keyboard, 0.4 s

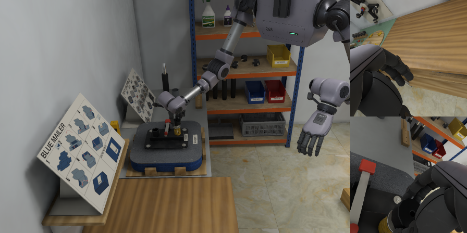R -65 936 1467, 0 100 0, 44 0 90, 42, tips 14 17 124, 23 73 125, 5 76 125, -12 42 56, -28 41 51. L 439 726 914, 0 100 0, 74 0 67, 60, tips 15 -9 125, 24 -85 126, 5 -85 125, -14 -85 122, -36 -85 110. Base. Camera 1143, -4 52 85, 100 7 0

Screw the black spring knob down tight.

R> a1 s2 q27 z13 thumb 0 -8 0 index 1 7 0 middle 0 8 1 ring 0 -1 4 little 0 -1 3 L> x1
